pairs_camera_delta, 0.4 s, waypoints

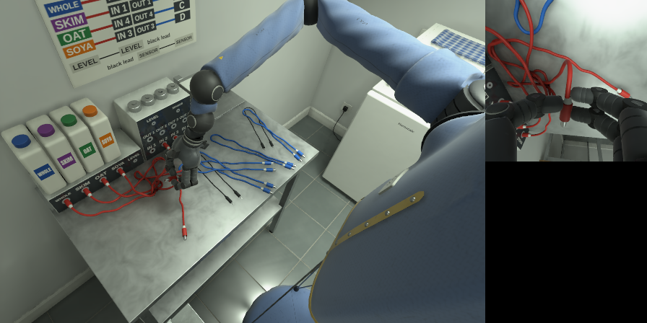R -230 60 944, -43 68 60, 61 70 -36, 8, tips 0 -15 157, 15 15 159, -15 16 159. Base. Camera 898, 10 -63 -77

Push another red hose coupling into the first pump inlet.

position x=-22 y=-33 z=+41 rotation rx=-1.6 ry=+21.3 rz=+27.3 grip=-8 thumb thumb_x=+0 thumb_y=+8 thumb_z=-4 index index_x=+0 index_y=-7 index_z=-4 middle middle_x=+0 middle_y=-9 middle_z=-4 | base forward=+0 left=+0 turn_left=+0.0
